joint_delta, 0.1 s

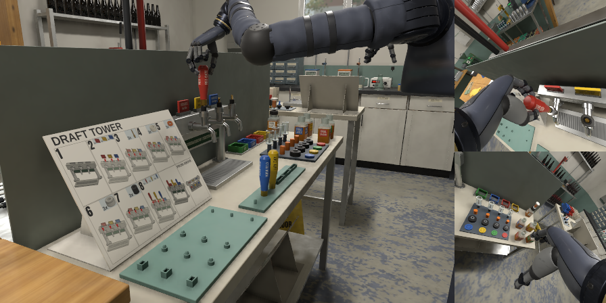R joints 111 94 -89 129 -99 78 -144, 420 -379 1226, 0 0 -100, 100 0 0, 96, tips 15 -12 123, 21 106 124, 4 106 125, -13 107 122, -28 104 102. L joints 73 45 -52 87 34 -113 80, 616 386 1197, 2 0 -100, -47 -88 -1, 28, tips 15 -25 124, 24 -68 125, 7 -68 125, -10 -40 66, -21 -39 60. Torso joints 823. Base. Camera -282 1060 1233, 73 -63 -26, -65 -76 0

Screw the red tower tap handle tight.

R501500501500501501500500 L536494450474524481557482t502484496i499506498m499509497r500500497l501500497 B500500500
